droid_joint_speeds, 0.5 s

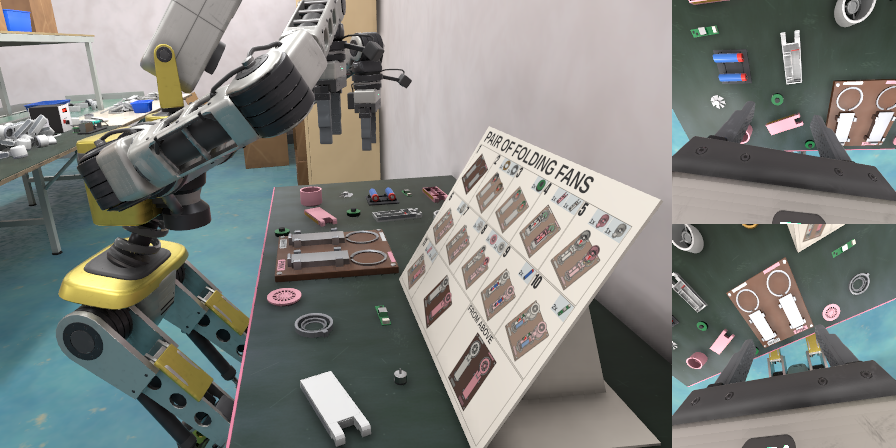R joints 112 15 -70 95 -65 112 -91, 341 -16 1006, 0 0 -100, 0 -100 0, 83. L joints 112 63 -85 111 109 -109 51, 374 277 934, 0 0 -100, -2 -100 0, 78. Torso joints 230. Base. Camera 512 -915 1155, -18 93 -33, 98 17 -5

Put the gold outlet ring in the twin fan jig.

[0.06, 0.56, -0.45, 0.55, 0.03, -0.41, -0.03, 0.31, -0.15, -0.60, 0.00, -0.41, -0.11, 0.13, -0.75, 0.31, 0.000, 0.000, 0.000, 0.000]
